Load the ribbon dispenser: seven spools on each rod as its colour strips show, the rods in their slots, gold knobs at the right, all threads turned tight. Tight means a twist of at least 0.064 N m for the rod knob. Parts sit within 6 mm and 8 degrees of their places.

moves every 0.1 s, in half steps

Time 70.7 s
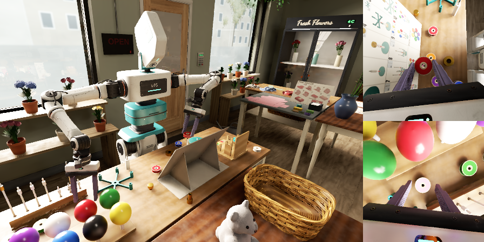C522 R399670419503598479401500487072e346574480 L515637523474590465420500560053e567563612

hold
R501524501499500499500 L497512500
R502546504 L497526500
R502550504 L499540501
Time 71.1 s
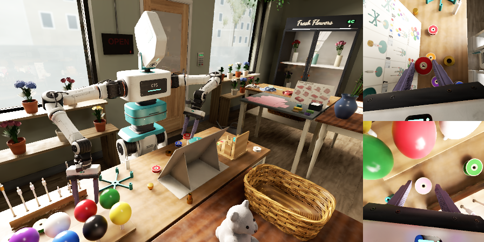C522 R399677420503598478401500486072e347574478 L514641523474590465420500560053e567564612

R501542501500500500475 L500550500
R500526500 L500566500e501524487
R500514500 L501578501e499530483
L500568500e501528487
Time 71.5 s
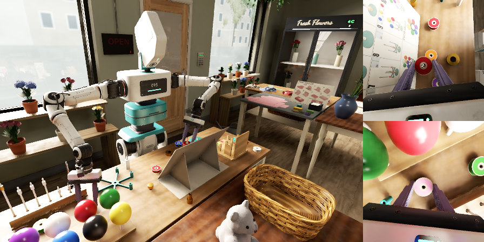C522 R399682420503598478401500487055e350574476 L514656524474590466420500560053e567570609

L500548500499500499515
L501522499
R500502500500500500492 L500506500500500500500
L500500500
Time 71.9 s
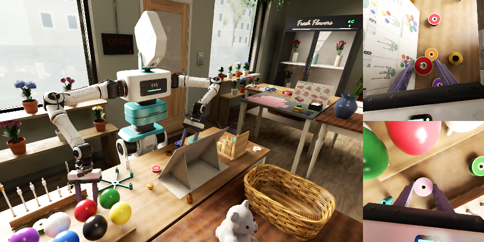C522 R399682420503598478401500487055e350574476 L514660523474590465420500560068e567573608

hold
hold
R507476507500498500500 L501472499500496500500
R521450516500494500500 L504442496500494500504
R544438531500486500500 L506416490497488500500
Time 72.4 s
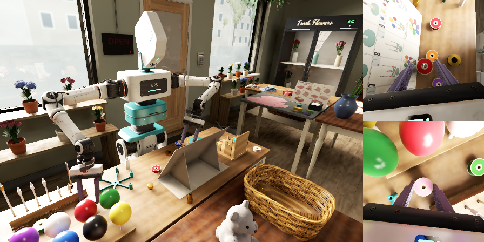C522 R402675422504597478401500483055e348574478 L515652523475590464418501558068e567570609

R568440547500480500500 L510402485497480500500
R578442554500478500500 L517396483497478500500e495448512
R580442555500478500500 L528404487497478500500
R580444555501476499500 L557440505497478500500
